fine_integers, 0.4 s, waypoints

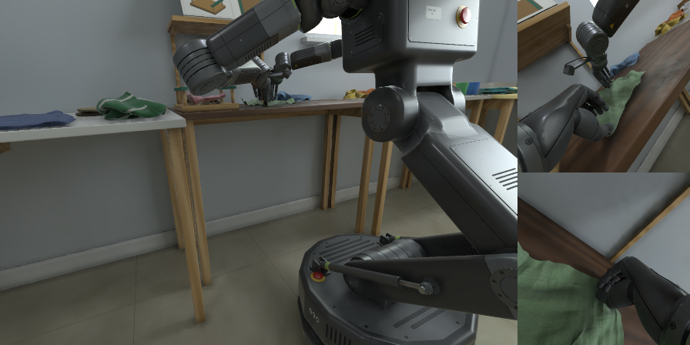R 728 40 798, 27 -3 -96, 96 -9 28, 4, tips 15 37 125, 21 56 126, 4 56 125, -13 57 122, -28 59 109. L 514 156 805, 47 -28 -84, -73 41 -55, 25, tips 15 -27 124, 21 -67 125, 4 -67 125, -13 -67 122, -28 -69 109. Base. Camera -452 625 848, 87 -38 -32, -41 -91 -3
72755,4003,79844,21645,19614,2721,411,1490,3692,12466,2079,5615,12576,414,5592,12511,-1268,5671,12163,-2781,5921,10921,51417,15555,80509,-13889,23966,-7165,2485,1499,-2713,12433,2089,-6665,12520,423,-6732,12496,-1277,-6740,12194,-2752,-6936,10901,0,0,0

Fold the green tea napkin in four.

75077,2081,79743,21508,19487,2985,395,1525,3707,12390,2080,5608,12576,412,5633,12531,-1270,5667,12165,-2775,5918,10923,51452,15582,80332,-13893,23964,-7147,3065,1467,-2140,12527,2084,-6693,12509,426,-6737,12492,-1275,-6725,12149,-2744,-6974,10902,8,11,-2
